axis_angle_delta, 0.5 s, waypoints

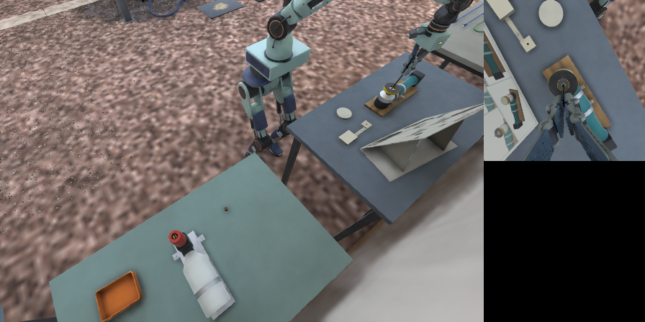R 511 338 1046, -1 1 -100, -95 31 1, 4. Base. Camera 780 -755 1690, -43 29 -86, 59 81 -2

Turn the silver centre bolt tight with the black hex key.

position: 0.5 -0.7 -0.2; rotation: -0.01 0.00 -1.00 62.7; gripper: 0.0
base: 0.0 0.1 0.0
